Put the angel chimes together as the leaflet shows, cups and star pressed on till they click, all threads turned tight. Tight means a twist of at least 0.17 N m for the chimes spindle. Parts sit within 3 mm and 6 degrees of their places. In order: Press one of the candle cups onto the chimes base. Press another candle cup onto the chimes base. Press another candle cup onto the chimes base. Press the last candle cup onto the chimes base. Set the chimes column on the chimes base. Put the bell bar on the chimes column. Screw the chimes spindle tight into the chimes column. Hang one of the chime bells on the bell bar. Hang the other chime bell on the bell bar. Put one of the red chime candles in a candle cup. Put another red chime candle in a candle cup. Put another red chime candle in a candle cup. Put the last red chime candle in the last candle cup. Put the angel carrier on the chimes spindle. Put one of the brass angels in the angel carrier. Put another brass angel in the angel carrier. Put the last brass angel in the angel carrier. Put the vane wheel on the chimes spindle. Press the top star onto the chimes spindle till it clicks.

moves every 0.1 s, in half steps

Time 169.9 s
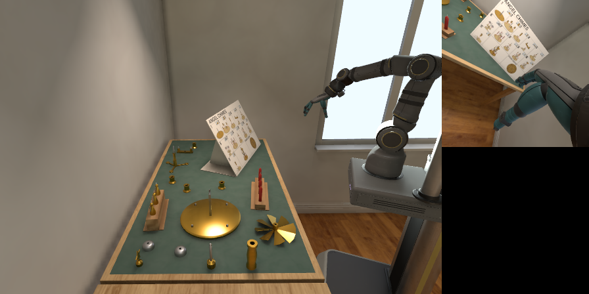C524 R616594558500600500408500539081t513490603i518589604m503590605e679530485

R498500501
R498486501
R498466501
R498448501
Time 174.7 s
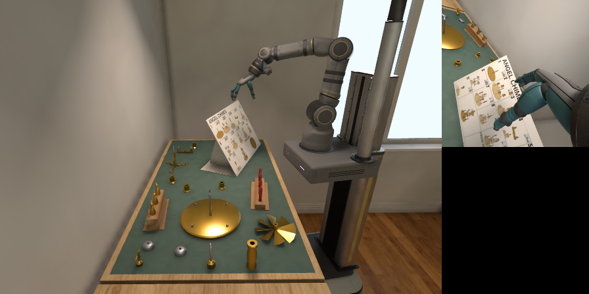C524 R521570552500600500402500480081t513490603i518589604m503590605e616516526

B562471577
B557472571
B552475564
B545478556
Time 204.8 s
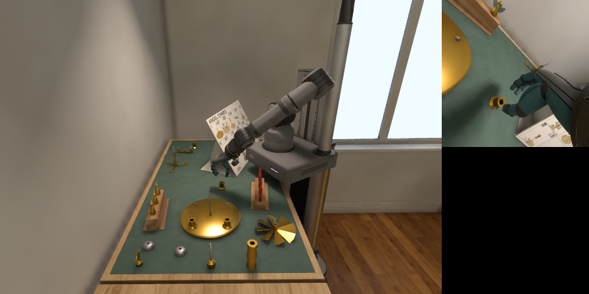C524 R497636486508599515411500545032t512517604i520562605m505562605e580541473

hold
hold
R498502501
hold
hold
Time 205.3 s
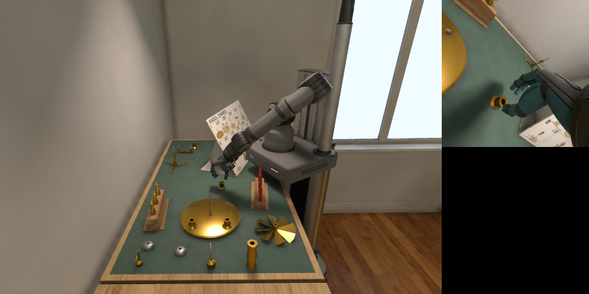C524 R497638487509598515413500550032t512517604i520562605m505562605e578543470

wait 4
R500516503
R502534506
R502550509
R503552510t500503500i500497500m500497500
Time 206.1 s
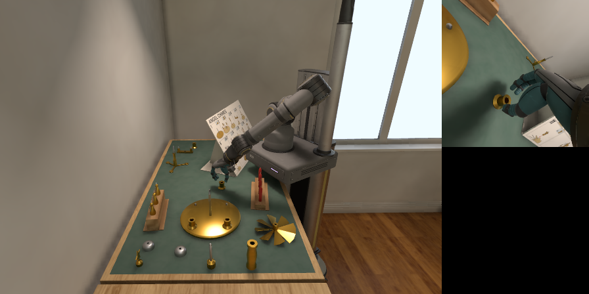C524 R497643487509598515413500550032t512517604i520562605m505562605e577545469

R502544509t500505500i500495500m500495500
R502534506i500495500m500495500
R501520504t500504500i500494500m500495500
Rt500504500i500494500m500495500
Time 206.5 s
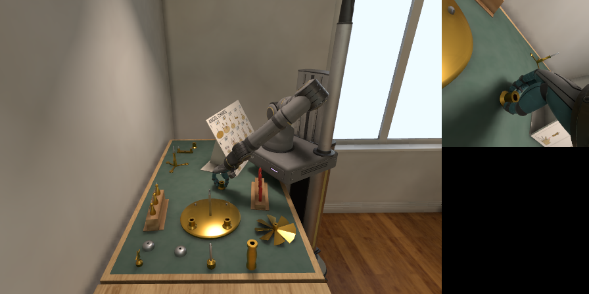C524 R498649488509598515413500550022t512522604i520556606m505556605e575549466

Ri500494500m500495500
R498500501t500503500i500494500m500495500
Ri500498499m500499499
Rt501510497i499496498m500497498
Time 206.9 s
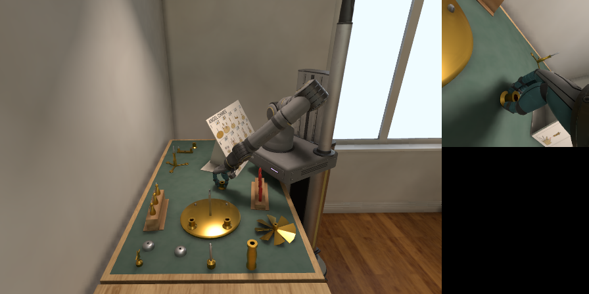C524 R498649488509598515413500550017t512522605i520552606m505552606e574549466

Rt502516495i499494497m500495497
Rt502516495i499493498m500494497
R498490501500496500500t502515495i498491497m500493497
R499472498500492500500
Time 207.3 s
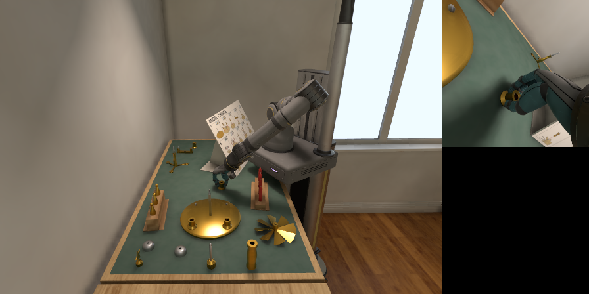C524 R498649488509598515413500550015t513525604i520552605m505552605e574549466

R500452487500482500500
R505440468500470500500
R507444445500458500500
R510458424500452500500
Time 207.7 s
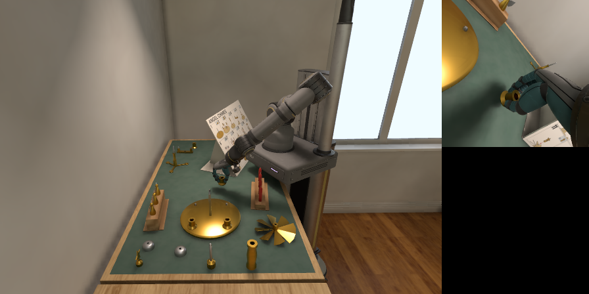C524 R498641484507598516407500537015t513525604i520552605m505552605e579543471

R513474412500450500500
R512482405500450500500
R514484403500450500500
R512484405500450500500
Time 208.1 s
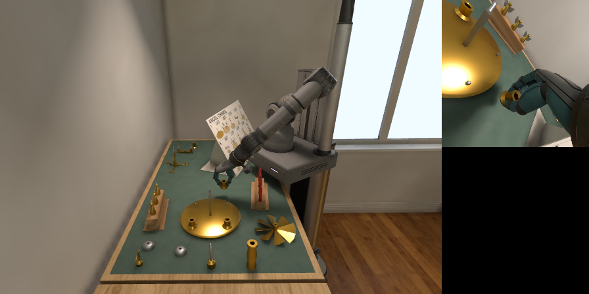C524 R500637469502598518400500510015t513525604i520552605m505552605e584540475

R512492407497452500500
R511504419497456500500
R508518437499462498500
R504528461500468500500
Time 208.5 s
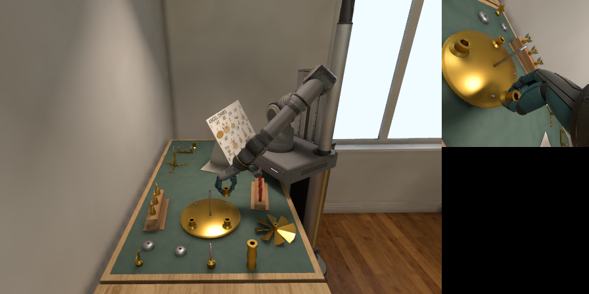C524 R502637455497598517401500484015t513525604i520552605m505552605e583538476

R502528483500478500500
R499520496
hold
R498502501
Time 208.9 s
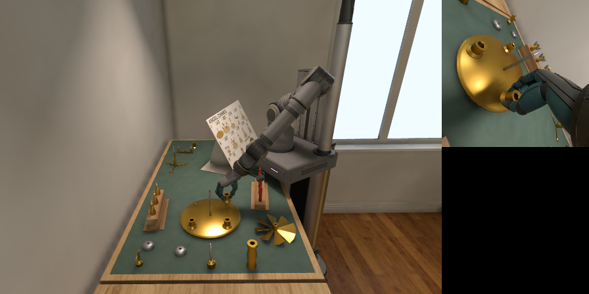C524 R502641453495598517403500474015t513525604i520552605m505552605e581539475

hold
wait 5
R500504503497500500500
R498510504494500499500t500515496
R498516504
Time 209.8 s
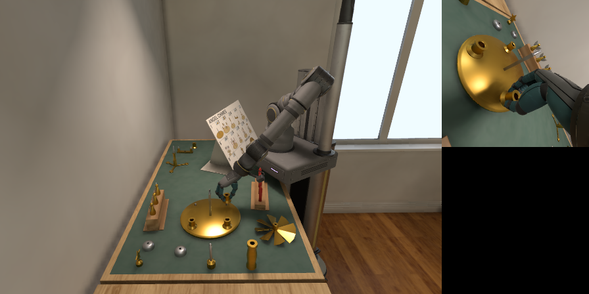C524 R503642453495599516403500474015t513525604i520552605m505552605e581539474

R498518504
R498516501
R498512501
hold
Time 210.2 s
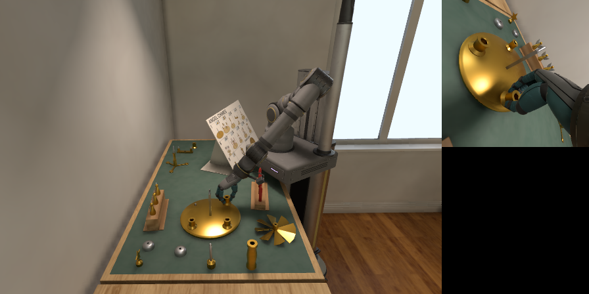C524 R503644453496599515403500474015t512525604i520552605m505552605e580540473

R498502501
R498500501
hold
Rt502515495
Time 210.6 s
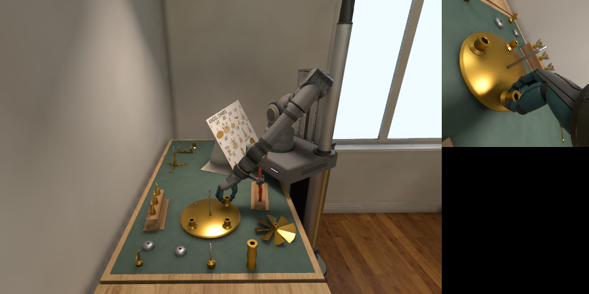C524 R503645453496599515403499474015t512525604i520552605m505552605e580541473

hold
R498504501
R498512501
R498520501
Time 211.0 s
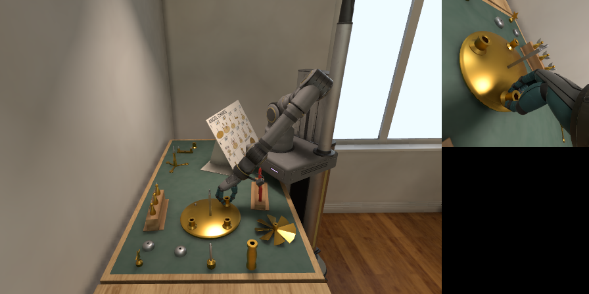C524 R502646453496599514403499474015t512525604i520552605m505552605e580541472

R498524501
R500526503
R501530502
R501532502
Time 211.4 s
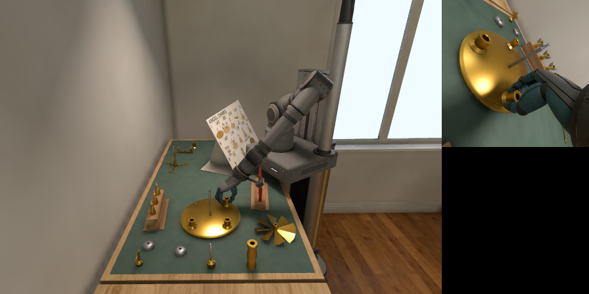C524 R502647453495599514403498475015t511523604i519551604m505551603e579543471

R503534503
R504536502t503512497i500495499m500497501
R504536502t503507499i500498500m500499502
R504530502
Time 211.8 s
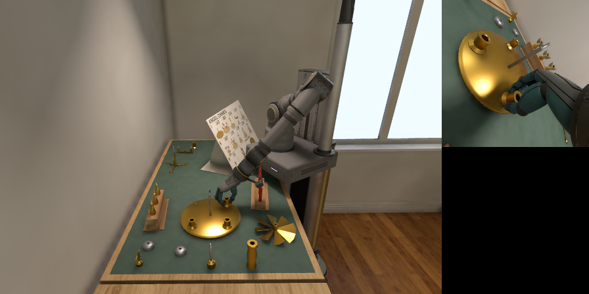C524 R502647453494599513403497475016t510521604i520550604m505550602e579543471

R505518503
R497500497500500500500
R496502498
hold
